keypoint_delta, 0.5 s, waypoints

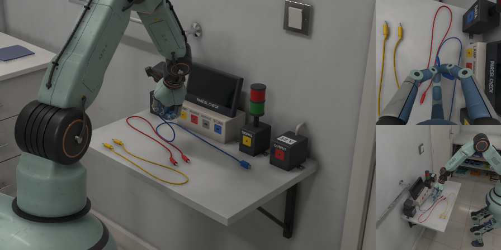R -59 778 1717, -16 86 48, 94 -2 35, 0, tips 0 -3 147, 9 7 146, -9 1 145. Base. Camera 1666, 0 43 90, 100 -1 0

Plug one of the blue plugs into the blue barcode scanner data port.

R489529530447447540459447554t500516490i481487487m519493488 B500500500
